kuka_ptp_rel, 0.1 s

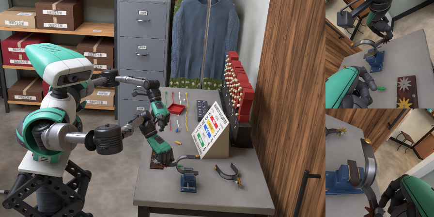R joints 115 33 -107 111 64 -97 118, 511 -117 111, 6 -4 -100, 75 -65 8, 3, tips 18 33 106, 18 59 108, 7 43 70, -10 41 61, -21 40 56. L joints 91 60 -75 111 100 -63 -14, 481 124 150, 1 -3 -100, -45 89 -3, 30, tips 16 -16 107, 16 -78 107, 6 -44 75, -10 -40 66, -22 -39 60. Torso joints 235. Base. Camera 438 -1522 1033, 4 91 -42, 100 -2 5

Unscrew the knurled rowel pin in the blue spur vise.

R: PTP_REL {A1 1.05, A2 4.92, A3 -1.17, A4 2.75, A5 -1.95, A6 8.90, A7 -10.51}
R: GRIP(0.0)
R: SET_middle({middle_x 0.0, middle_y 0.0, middle_z -1.9})
L: GRIP(30.1)
